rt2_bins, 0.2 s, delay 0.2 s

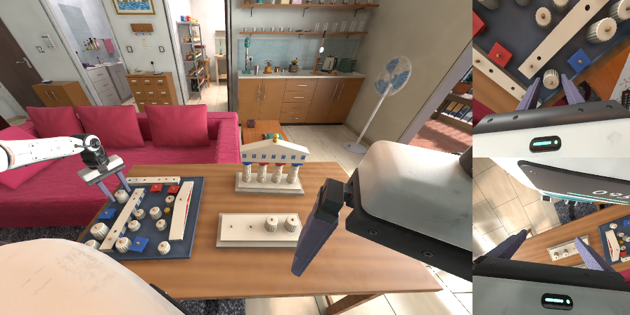R 248 -60 374, 0 0 -100, 1 100 0, 128. L 295 698 50, 0 0 -100, -100 8 0, 53. Base. Camera 146 42 592, 69 38 -61, 48 -88 0

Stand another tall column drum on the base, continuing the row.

0 128 128 128 128 128 128 0 128 128 128 128 128 128 150 128 128 128
